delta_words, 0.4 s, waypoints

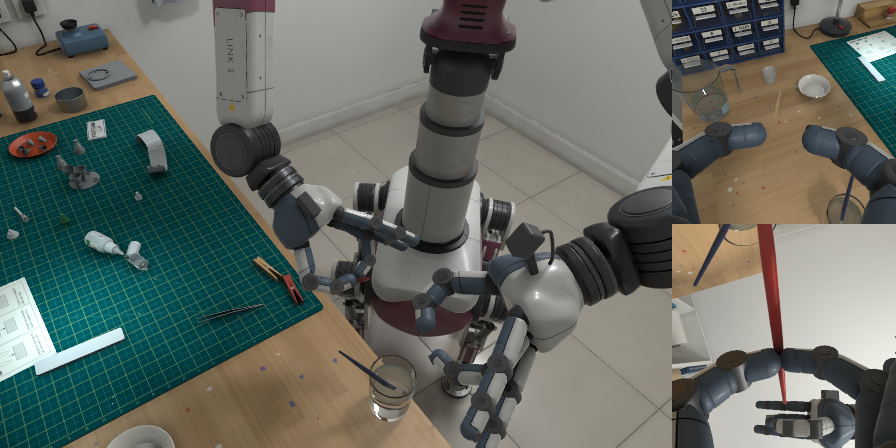R 35 519 437, 65 53 -54, 74 -27 62, 0, tips 0 -12 129, 23 84 143, 0 5 131, -23 84 143. L 87 421 276, -88 41 -22, -20 8 98, 23, tips 0 22 129, 23 -102 129, 0 -19 131, -23 -103 129. Camera 756, 0 69 72, 100 -1 0

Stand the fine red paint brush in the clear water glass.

R right 89 up 4 near 33 tipnear 29 ccw 11 tipleft 2t500505497i500500500m500491495r500500500 L right 0 open 1t500501500i500501500m500500500r500500500
